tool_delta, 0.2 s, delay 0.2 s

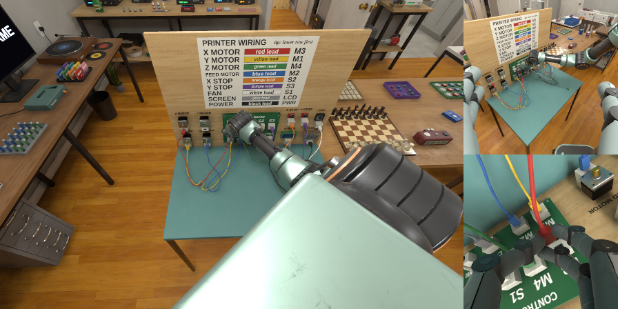R 6 681 652, -11 83 55, -88 -34 34, 0, tips 0 -4 143, 12 19 148, -12 2 141. L -351 192 112, 70 29 65, 68 0 -73, 126, tips 0 75 145, 12 -74 147, -12 -74 147. Base. Camera 861, 0 78 62, 100 0 0

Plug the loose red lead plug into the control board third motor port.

R493502508496501496500t500521487i500469485m500496498 L500500500 B500500500
